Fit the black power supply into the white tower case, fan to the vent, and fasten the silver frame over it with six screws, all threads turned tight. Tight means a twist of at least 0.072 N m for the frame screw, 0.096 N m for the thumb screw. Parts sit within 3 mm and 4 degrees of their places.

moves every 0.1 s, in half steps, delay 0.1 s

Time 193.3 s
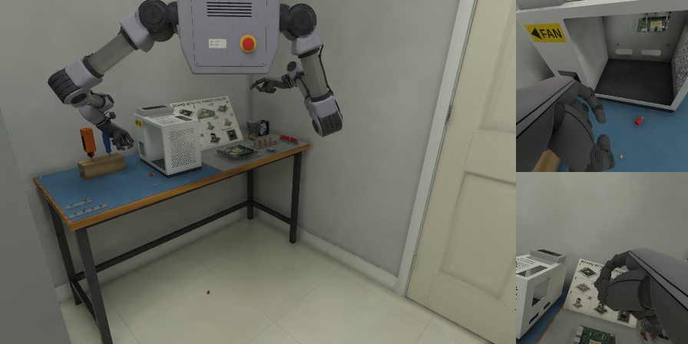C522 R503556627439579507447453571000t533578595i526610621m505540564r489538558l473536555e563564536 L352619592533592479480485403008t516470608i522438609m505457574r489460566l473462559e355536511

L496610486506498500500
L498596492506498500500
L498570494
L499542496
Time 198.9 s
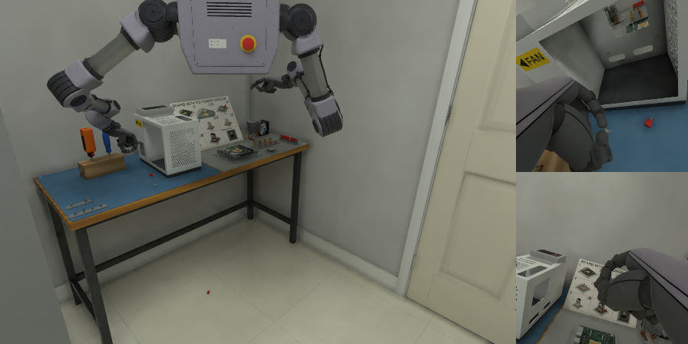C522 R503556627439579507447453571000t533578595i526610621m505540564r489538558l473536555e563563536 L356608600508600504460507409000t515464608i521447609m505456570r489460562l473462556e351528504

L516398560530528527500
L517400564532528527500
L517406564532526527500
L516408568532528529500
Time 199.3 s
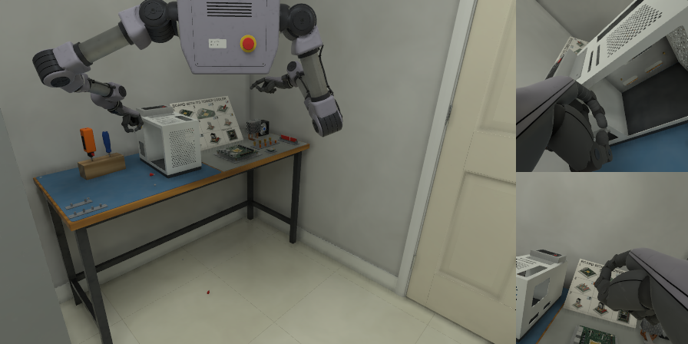C522 R503556627439579507447453571000t533578595i526610621m505540564r489538558l473536555e563563536 L359587614491596526440515421000t515464608i521447609m505456570r489460562l473462556e343515508

L515412571532528529500
L514416577532528529500
L515424579532526529500
L516450574532526527500
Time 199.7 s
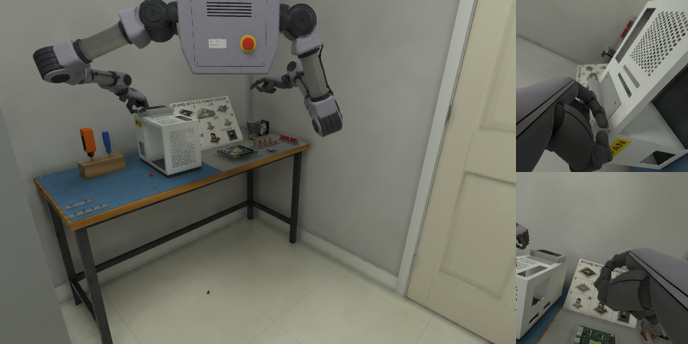C522 R503556627439579507447453571000t533578595i526610621m505540564r489538558l473536555e563564536 L361572628480586546425517437000t515464608i521447609m505456570r489460562l473462556e344519512

L515476562527522524500
L509502541519516516500
L503516518510508508500
L499518504
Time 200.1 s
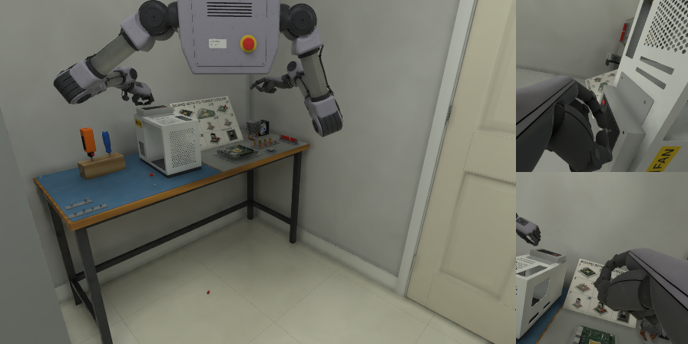C522 R503556627439579507447453571000t533578595i526610621m505540564r489538558l473536555e563563536 L362570638477576561416515449000t515464608i521447609m505456570r489460562l473462556e352533517

L500512500502500501500
L502506499501500502500
L500504500
hold
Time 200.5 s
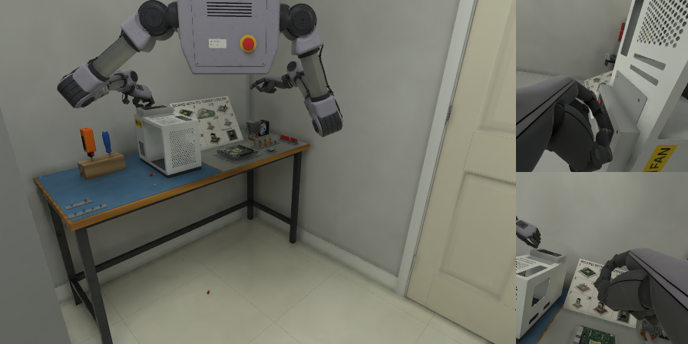C522 R503556627439579507447453571000t533578595i526610621m505540564r489538558l473536555e563563536 L363572638476576561415515449000t515464608i521447609m505456570r489460562l473462556e353535517

hold
hold
L501502498499500504500
L501504498499500511500
L501504498499500513500
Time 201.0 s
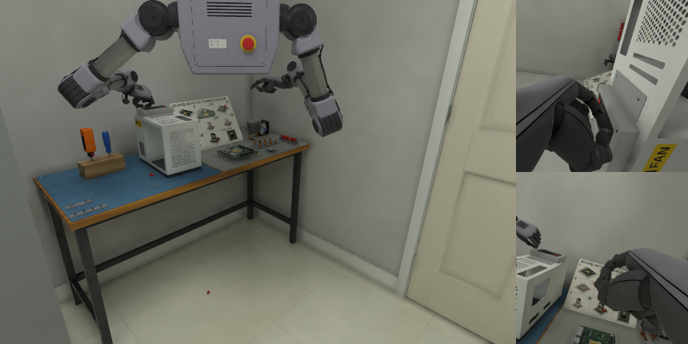C522 R503556627439579507447453571000t533578595i526610621m505540564r489538558l473536555e563563536 L363572638475575561415513449000t515464608i521447609m505456570r489460562l473462556e354537517

L502504499499500513500r500500501
L499504498
L500506500499500504500
hold
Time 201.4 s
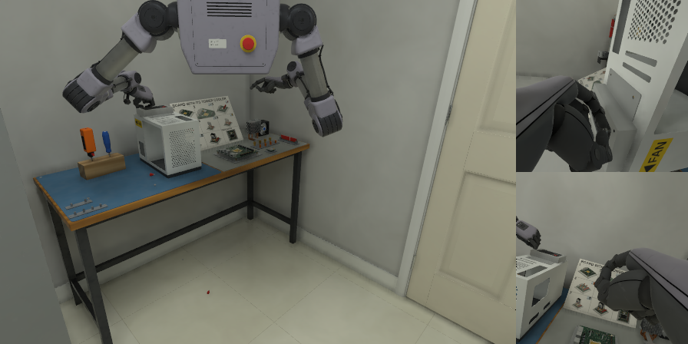C522 R503556627439579507447453571000t533578595i526610621m505540564r489538558l473536555e563563536 L363573638469574560414506449000t515464608i521447609m505456570r489460563l473462556e356539517

hold
Lm500500501
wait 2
L502502499
L502504499
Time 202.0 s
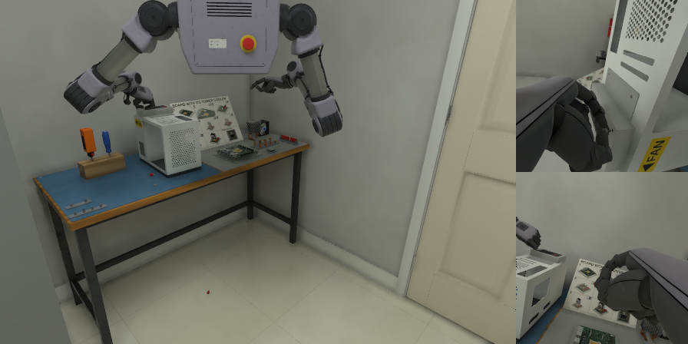C522 R503556627439579507447453571000t533578595i526610621m505540564r489538558l473536555e563563536 L363573638469574560414505449000t515464608i521447609m505456571r489460563l473462556e357540517

hold
L500504500
hold
L499502498
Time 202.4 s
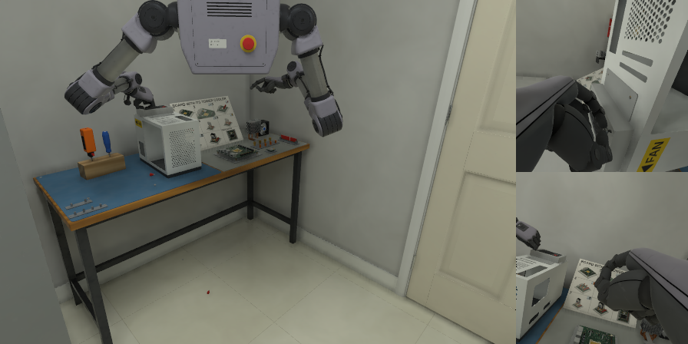C522 R503556627439579507447453571000t533578595i526610621m505540564r489538558l473536555e563563536 L363574638469574560414505449000t515464608i521447609m505456571r489460563l473462556e358541517

L499502498
hold
L500504500
hold
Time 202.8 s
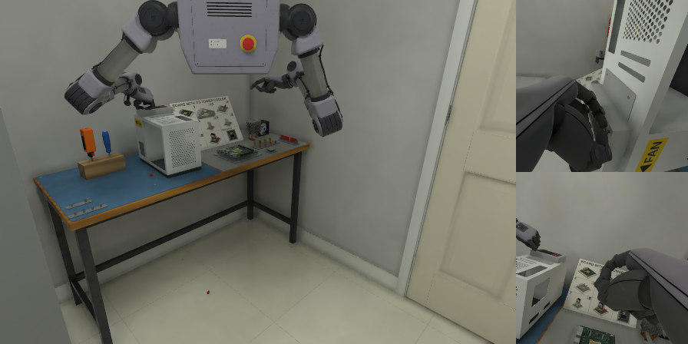C522 R503556627439579507447453571000t533578595i526610621m505540564r489538558l473536555e563563536 L363574638469573560414506449000t515464608i521447609m505456571r489460563l473462556e358541517

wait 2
Lt500499500i500501500
Lt501500500i500501500
Lt500501500i500499500
hold
Lt500502500i500498500
Lt500503500i500498500
Lt500507501i501495500
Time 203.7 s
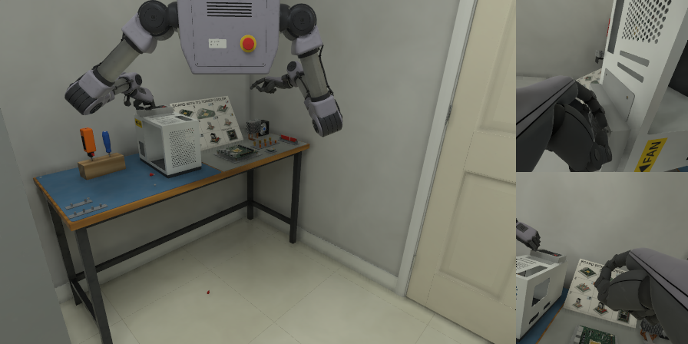C522 R503556627439579507447453571000t533578595i526610621m505540564r489538558l473536555e563563536 L363575638469574560414505449000t515465607i522445610m505456571r489460563l473462556e358541517

Lt500507501i501493500m500500501r500500501l500500501
Lt500504501m500500502r500500502l500500502
Lt501500500m500500502r500500502l500500502
Lt500499500m500500502r500500502l500500502
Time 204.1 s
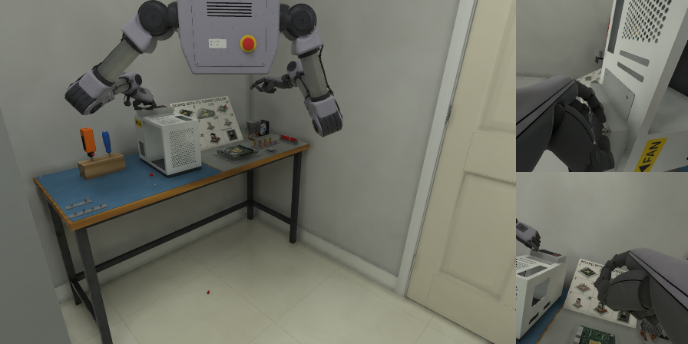C522 R503556627439579507447453571000t533578595i526610621m505540564r489538558l473536555e563563536 L363575638469574560414505449008t516470608i522438610m505457573r489460565l473462559e358541517

Lt500499500
L500494500
L500484500
L500472500
L500460500
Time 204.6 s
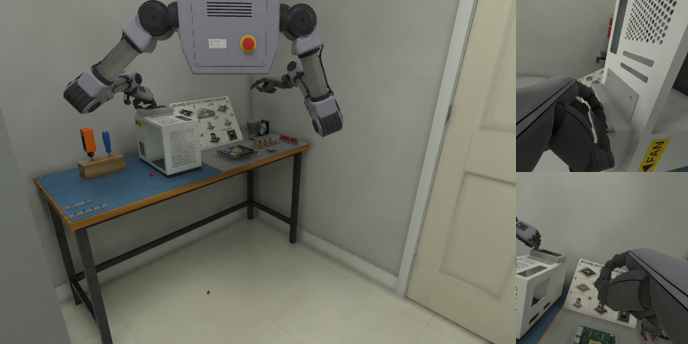C522 R503556627439579507447453571000t533578595i526610621m505540564r489538558l473536555e563563536 L363571638469574560414506449008t515470609i522438610m505457574r489460566l473462559e356539517

L500456500
L498460501
L500472500
L500488500
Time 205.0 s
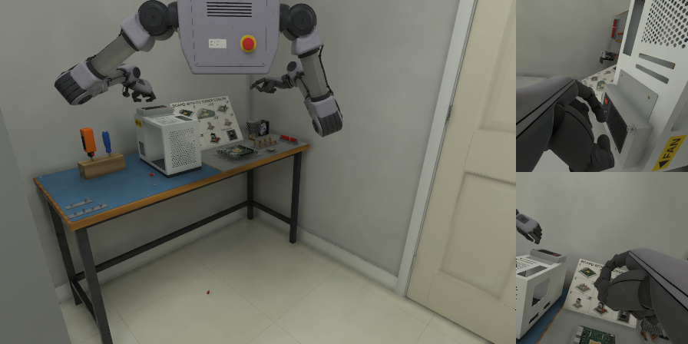C522 R503556627439579507447453571000t533578595i526610621m505540564r489538558l473536555e563563536 L363564638469573560414505449008t515470609i522438610m505457574r489460566l473462559e350532517

hold
hold
B498503500
B491513500
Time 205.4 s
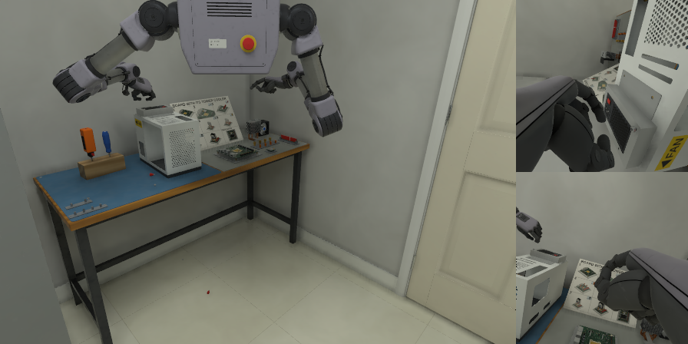C522 R503556627439579507447453571000t533578595i526610621m505540564r489538558l473536555e563563536 L363563638469573560414506449008t515470609i522438610m505457574r489460566l473462559e350531517

B482526501
L495500495500500500500 B478532501
B480529500
B489516500
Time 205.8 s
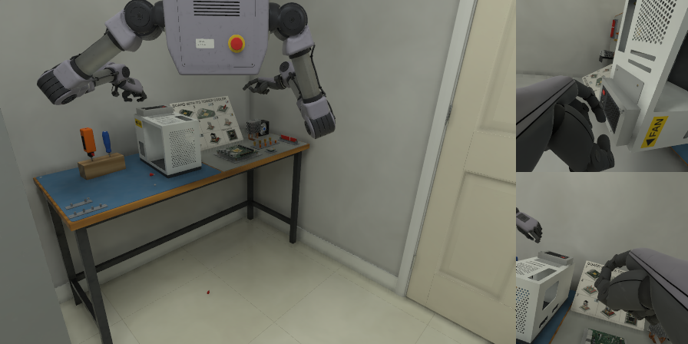C522 R491556617439579507447453571000t533578595i526610621m505540564r489538558l473536555e553563527 L350563627469574560414506449008t515470609i522438610m505456574r489460566l473462559e340531508

L505500505
hold
hold
hold
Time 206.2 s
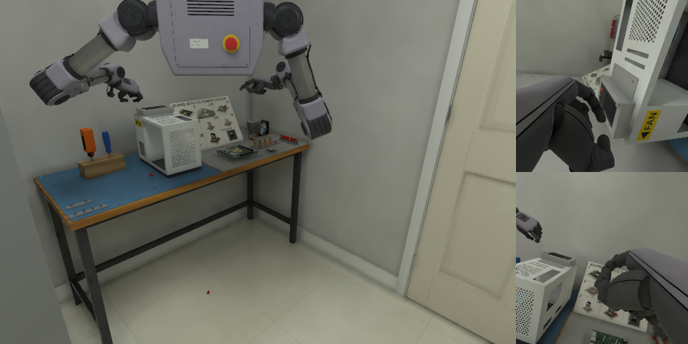C522 R491556618439579507447453571000t533578595i526610621m505540564r489538558l473536555e552563526 L351563628469573560414506449008t515470609i522438610m505456574r489460566l473462559e339531507

hold
hold
L506508490499500498500
L512520476499498496500
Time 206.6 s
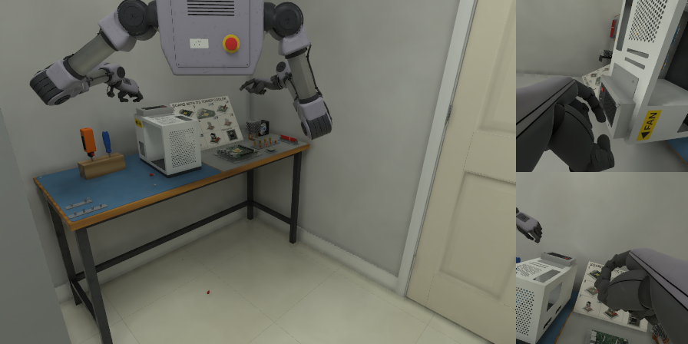C522 R491556618439579507447453570000t533578595i526610621m505540564r489538558l473536555e552563526 L351564627469574560414506449008t515470609i522438610m505456574r489460566l473462559e339531507

L524536458496498493500
L533550446496498493500
L540562433495496491500
L548574423495496489500
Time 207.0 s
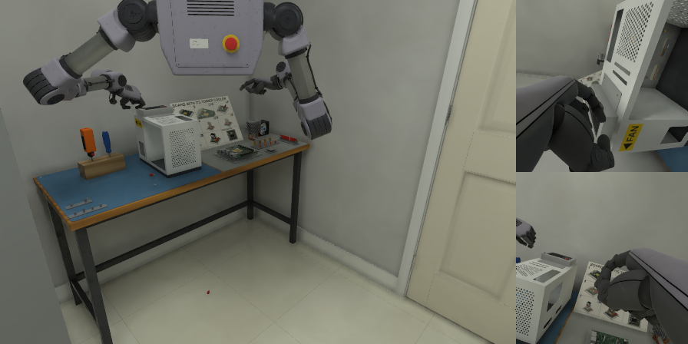C522 R491556618439579507447453570000t533578595i526610621m505540564r489538558l473536555e552563526 L359576615472577557416510446008t515470609i522438610m505456574r489460566l473462559e340530497

L551582418493496489500
L548582423494494491500
L548584423494494491500
L546584426494494491500
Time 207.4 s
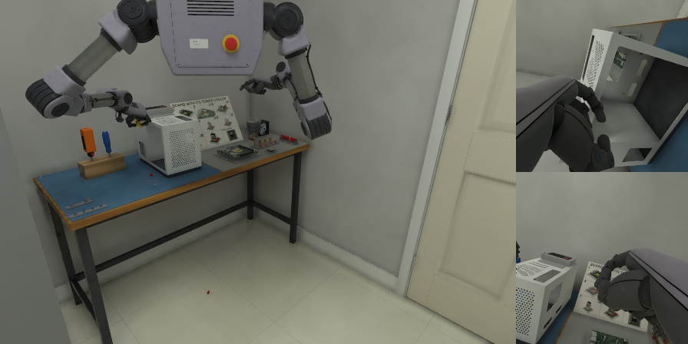C522 R491556618439579507447453571000t533578595i526610621m505540564r489538558l473536555e552563526 L369593598475581553419513442008t515470609i522438610m505456574r489460566l473462559e352539483

L545588426492492492500
L546592430489492490500
L545594434490494492500
L539596438492494494500
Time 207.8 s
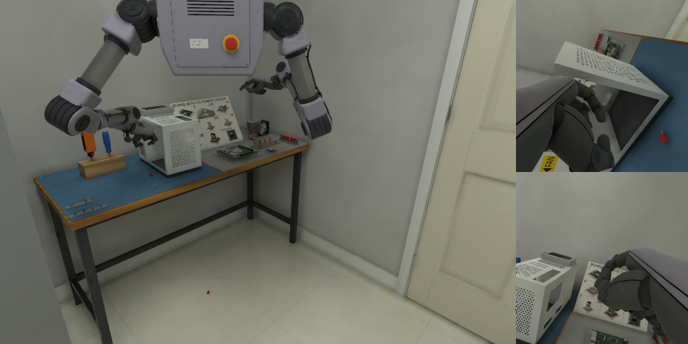C522 R491556618439579507447453571000t533578595i526610621m505540564r489538558l473536555e552563526 L378610586477585547423514438008t515470609i522438610m505456574r489460566l473462559e372547472

L536600441492492494500
L533604446490492494500
L525596462490494494500
L516584475493496496500
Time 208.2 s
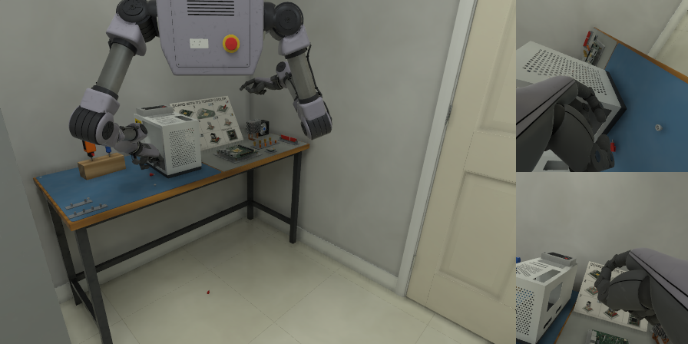C522 R491556618439579507447453571000t533578595i526610621m505540564r489538558l473536555e552563526 L385630575478589541427513433008t515470609i522438610m505456574r489460566l473462559e387553469

L509562485495496497500
L504538493
L501520498
L499512498498500501500
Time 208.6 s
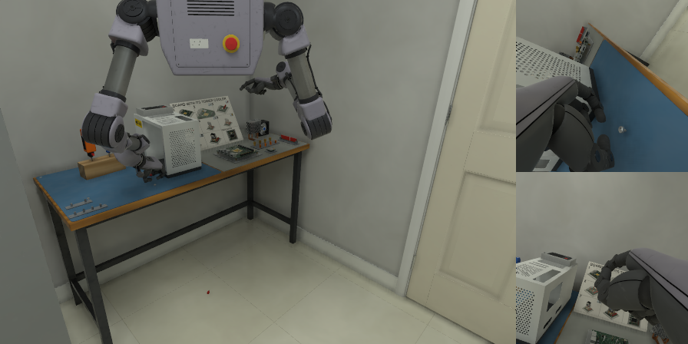C522 R491556618439579507447453571000t533578595i526610621m505540564r489538558l473536555e552563526 L386640572479590539428513432008t515470609i522438610m505456574r489460566l473462559e391555472

hold
L500502500
hold
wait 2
L504504491
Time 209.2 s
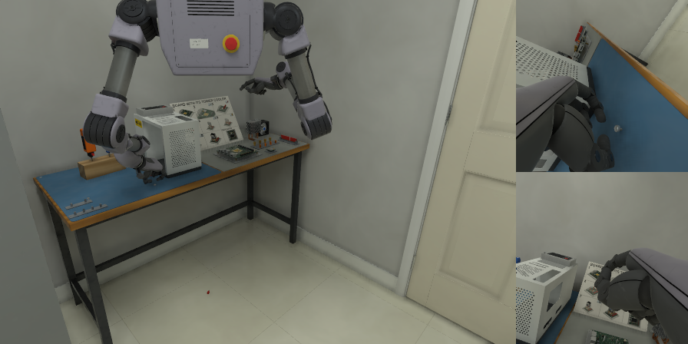C522 R491556618439579507447453571000t533578595i526610621m505540564r489538558l473536555e552563526 L386641572479590538428512432008t515470609i522438610m505456574r489460566l473462559e391556472

L508510483
L508514483
L504514491
L501510498
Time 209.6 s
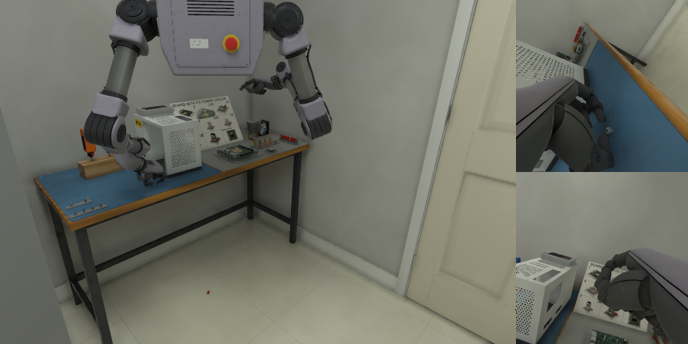C522 R491556618439579507447453571000t533578595i526610621m505540564r489538558l473536555e552563526 L387643569478590538428512431008t515470609i522438610m505456574r489460566l473462559e392555471

hold
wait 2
Lt500498500i500502500
Lt500495500i499505500
hold
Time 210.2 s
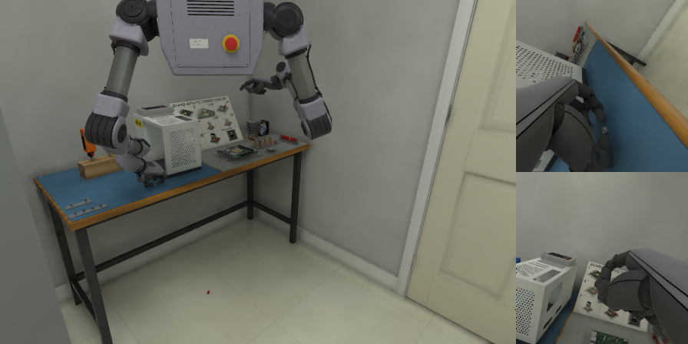C522 R491556618439579507447453571000t533578595i526610621m505540564r489538558l473536555e552563526 L387644570478590538428512432006t515469609i522439610m505456574r489460566l473462559e392556471

Lt500496500i499505500
Lt500497500i499505500
Lt500497500i499505500
Lt500497500i499505500
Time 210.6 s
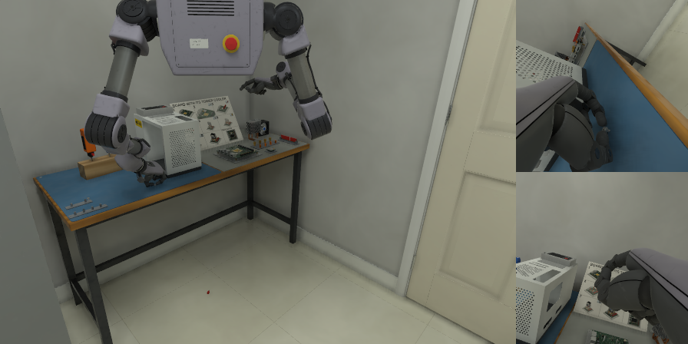C522 R491556618439579507447453571000t533578595i526610621m505540564r489538558l473536555e552563526 L387644570478590538428512432000t515464609i522446610m505456574r489460566l473462559e392556471

Lt500500499i500501499
Lt501499498i500502498m500500498r500500498l500500499
L500496500m500500497l500500498
L500488500t501497499i500503499r500500497
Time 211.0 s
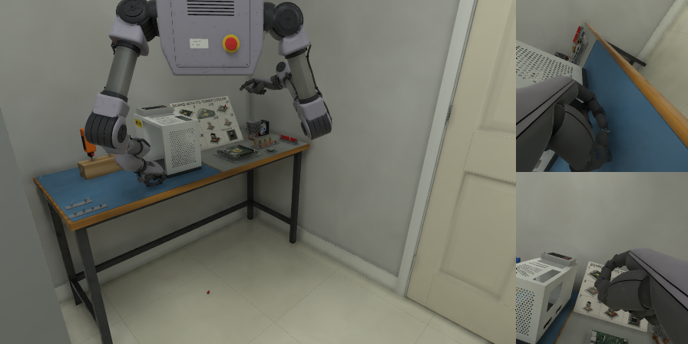C522 R491556618439579507447453571000t533578595i526610621m505540564r489538558l473536555e552563526 L387644570478590538428512431000t515465608i521447610m505456572r489460564l473462558e392556471

L500482500m500500498l500500498
L500478500
L500486500
hold
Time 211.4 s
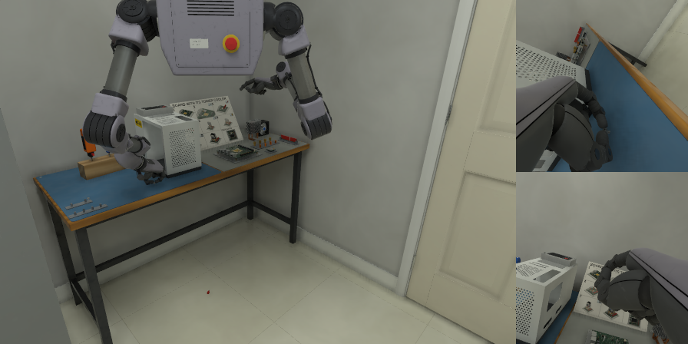C522 R491556618439579507447453571000t533578595i526610621m505540564r489538558l473536555e552563526 L387640570478590538428512432000t515464609i521447610m505456571r489460563l473462557e392554470

L500500500
hold
L500496500
L500486500
L499472502
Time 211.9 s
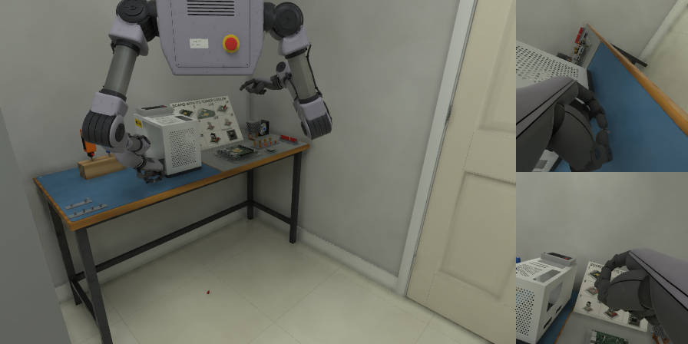C522 R491556618439579507447453570000t533578595i526610621m505540564r489538558l473536555e552563526 L387638570479590538428512432000t515464609i521447610m505456570r489460563l473462556e392554469

L500448506502502499500
L498426509
L499402513501504498500
L499390519501504498500
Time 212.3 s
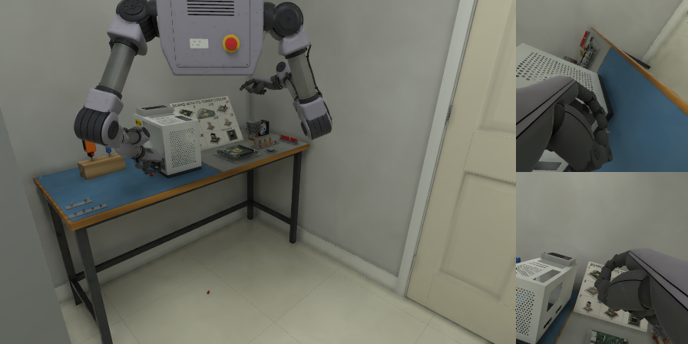C522 R491556618439579507447453570000t533578595i526610621m505540564r489538558l473536555e552563526 L387624571480590539427513433000t515464609i521447610m505456570r489460563l473462556e387550465

L499382529502506499500
L499386535502506499500
L502388545502506499500
L500390554502506499500
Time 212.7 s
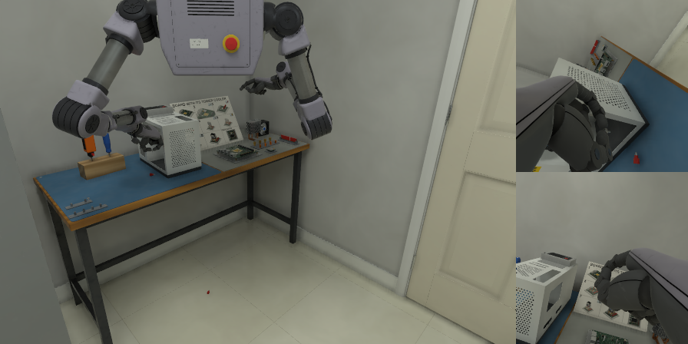C522 R491556618439579507447453571000t533578595i526610621m505540564r489538558l473536555e552563526 L387601578482589541425514436000t515464609i521447610m505456570r489460563l473462556e374544465

L500394564502506499500
L500402570502506499500
L500406579502506499500
L500414585
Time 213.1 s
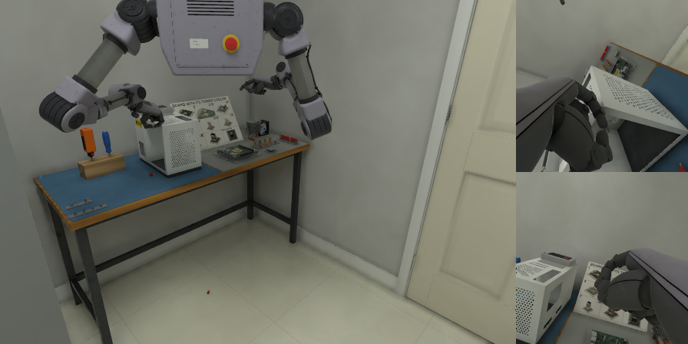C522 R491556618439579507447453571000t533578595i526610621m505540564r489538558l473536555e552563526 L387577595484589543422515440000t515464609i521447610m505456570r489460563l473462556e360545480

L500422593500506500500
L501428599502506499500
L501436605501506502500
L502444609501504502500
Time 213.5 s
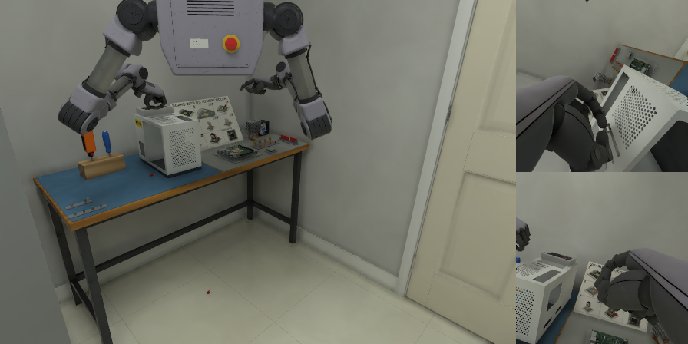C522 R491556618439579507447453571000t533578595i526610621m505540564r489538558l473536555e552564526 L387563615485589543419514443000t515464609i521447610m505456570r489460563l473462556e363555506

L504452615501504502500
L502462617501504502500
L501476622501504504500
L501490622501502504500
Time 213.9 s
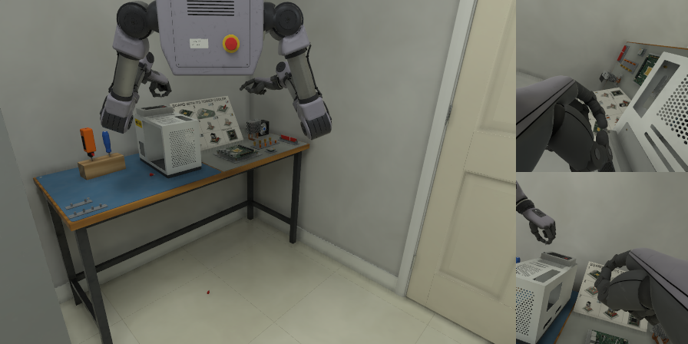C522 R491556618439579507447453571000t533578595i526610621m505540564r489538558l473536555e552564526 L387557640485589544417513445000t515464609i521447610m505456570r489460563l473462556e379560538

L502512617499502504500
L500532610499502504500
L499554583
L498566556501498504500
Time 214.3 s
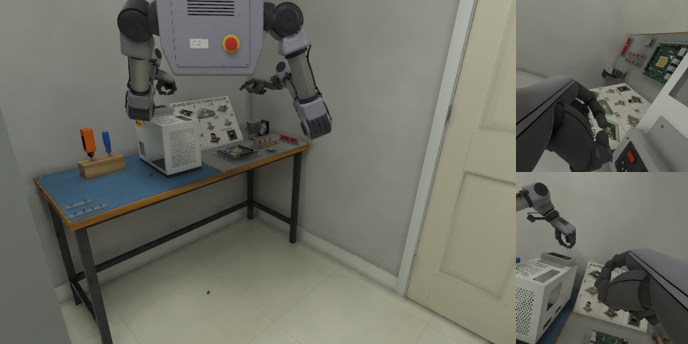C522 R491556618439579507447453570000t533578595i526610621m505540564r489538558l473536555e552564526 L387564660485589543416511447000t515464609i521447610m505456570r489460563l473462556e390555557

L498558525501498504500
L498540509
L497524503
L498516501
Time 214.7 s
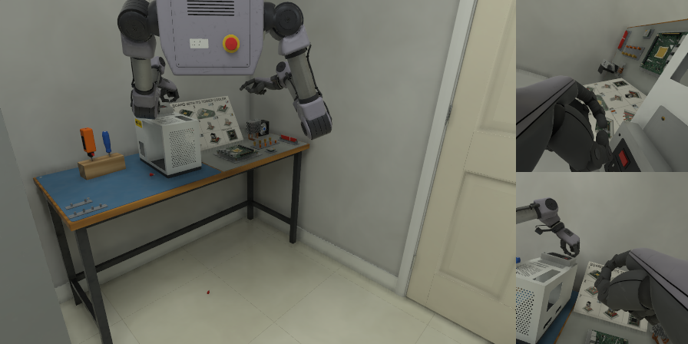C522 R491556618439579507447453571000t533578595i526610621m505540564r489538558l473536555e552563526 L387571662483589543416510446000t515464609i521447610m505456570r489460563l473462556e393556558

hold
hold
hold
L499502498503500505500
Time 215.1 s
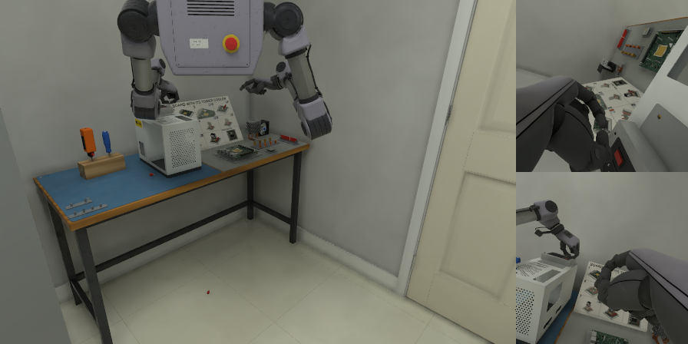C522 R491556618439579507447453571000t533578595i526610621m505540564r489538558l473536555e552563526 L387572662483589543416510446000t515464609i521447610m505456570r489460563l473462556e393556558

L499504498507500511500
L501506498507500513500t500498500i500503498
L501506498507500511500
L499504498t500498499
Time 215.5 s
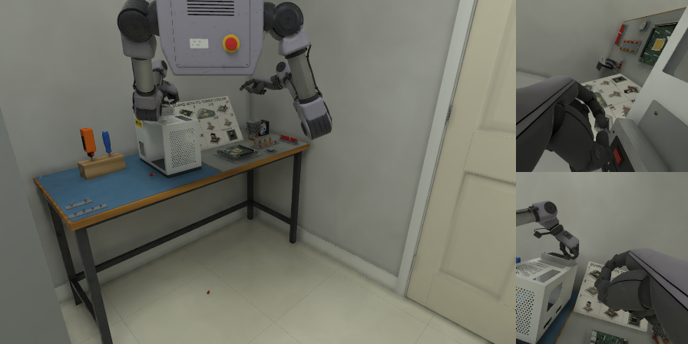C522 R491556618439579507447453571000t533578595i526610621m505540564r489538558l473536555e552563526 L387573662477585547416507447000t515465609i521447610m505456570r489460563l473462556e396558556

L499506498
hold
hold
hold
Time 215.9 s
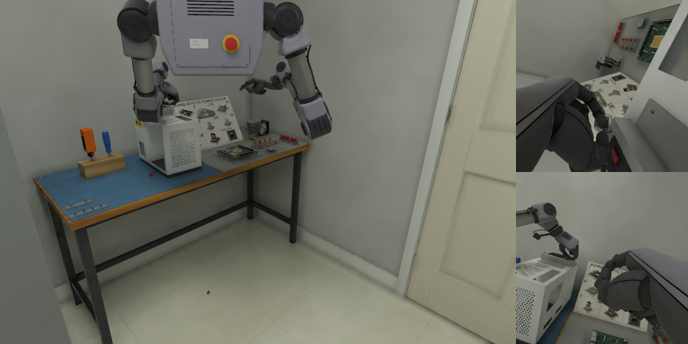C522 R491556618439579507447453571000t533578595i526610621m505540564r489538558l473536555e552563526 L387574662476584548416506447000t515465609i521447610m505456570r489460563l473462556e396558555

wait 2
L501502502
L499504502
L498504501
hold
L499502498
